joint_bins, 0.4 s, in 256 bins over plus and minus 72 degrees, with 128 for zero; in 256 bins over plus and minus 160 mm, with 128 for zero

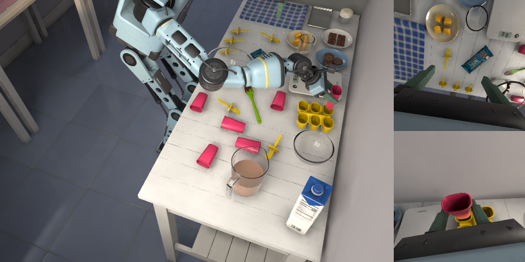R joints 89 25 -63 67 38 -48 33, 770 -183 116, 76 15 -64, 19 -98 -1, 50. L joints 120 37 -85 106 96 -96 70, 476 151 226, 0 0 -100, 0 -100 0, 110. Torso joints 419. Base. Camera 614 -1196 1057, -23 56 -79, 93 36 -1

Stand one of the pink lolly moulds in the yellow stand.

128 126 128 124 130 130 125 106 128 128 128 128 128 128 128 255 128 128 128 128
